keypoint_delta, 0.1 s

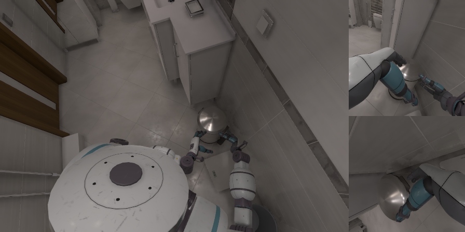R 246 1289 364, -63 24 74, 57 79 24, 119, tips 21 -14 152, 30 129 154, 6 130 155. L 100 1167 273, 72 65 23, 28 4 -96, 119, tips 21 14 152, 30 -128 154, 6 -130 155. Camera 1679, -10 92 38, 99 11 0

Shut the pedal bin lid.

R518482471500500500500500500t500500500i500500500m500500500 L500500500499500504501500495t500500500i500498500m500500500
